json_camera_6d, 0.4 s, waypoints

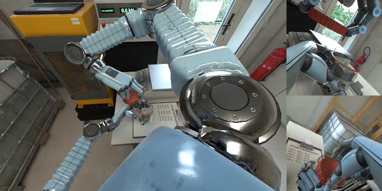R -60 -1 483, 3 64 77, 93 25 -25, 74, tips 16 43 128, 25 134 127, 6 134 127, -10 65 58, -22 63 51. L 5 92 545, 92 38 12, -26 79 -55, 79, tips 16 -40 128, 24 -136 128, 6 -135 128, -11 -132 123, -28 -134 107. Camera 584, 0 -65 -76
{"right": {"position": [-0.060, -0.001, 0.483], "rotation": [0.354, -0.725, 0.591, 0.935, 0.251, -0.251], "gripper": 0.074, "thumb": [0.016, 0.043, 0.128], "index": [0.025, 0.134, 0.127], "middle": [0.006, 0.134, 0.127], "ring": [-0.010, 0.065, 0.058], "little": [-0.022, 0.063, 0.051]}, "left": {"position": [0.005, 0.092, 0.545], "rotation": [0.306, -0.475, -0.825, -0.258, 0.793, -0.552], "gripper": 0.079, "thumb": [0.016, -0.040, 0.128], "index": [0.024, -0.136, 0.128], "middle": [0.006, -0.135, 0.128], "ring": [-0.011, -0.132, 0.123], "little": [-0.028, -0.134, 0.107]}}

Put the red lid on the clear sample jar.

{"right": {"position": [-0.017, 0.018, 0.489], "rotation": [-0.055, -0.771, 0.634, 0.998, -0.069, 0.004], "gripper": 0.060, "thumb": [0.016, 0.046, 0.128], "index": [0.025, 0.131, 0.128], "middle": [0.006, 0.130, 0.127], "ring": [-0.010, 0.065, 0.057], "little": [-0.021, 0.062, 0.050]}, "left": {"position": [-0.016, 0.088, 0.570], "rotation": [0.266, -0.427, -0.864, -0.458, 0.733, -0.503], "gripper": 0.064, "thumb": [0.018, -0.055, 0.129], "index": [0.023, -0.118, 0.129], "middle": [0.005, -0.126, 0.128], "ring": [-0.011, -0.128, 0.123], "little": [-0.028, -0.134, 0.107]}}
